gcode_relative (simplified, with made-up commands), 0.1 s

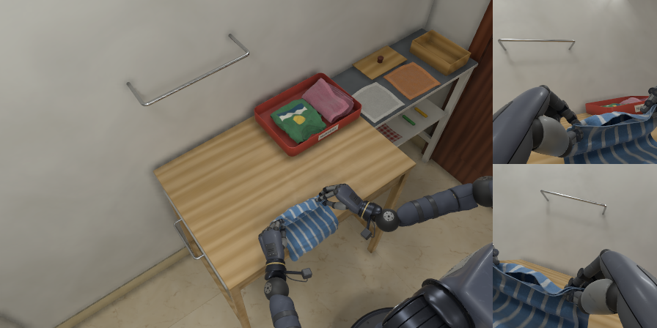R 552 66 908, 62 51 -59, 68 2 73, 0, tips 14 44 124, 22 53 127, 2 49 125, -13 47 122, -28 49 109. L 546 223 907, 56 -67 -50, -68 -3 -73, 0, tips 13 -41 123, 16 -55 124, 7 -45 62, -10 -43 56, -22 -42 51. Base. Camera 43 551 2099, 53 -24 -81, -51 -86 -8

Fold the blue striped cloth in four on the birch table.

T1 G91 G1 X8.4 Y0.0 Z1.1 A-0.2 B2.7 C0.3 S0.0
T2 G91 G1 X8.8 Y0.7 Z0.6 A-0.1 B3.1 C-0.2 S0.0
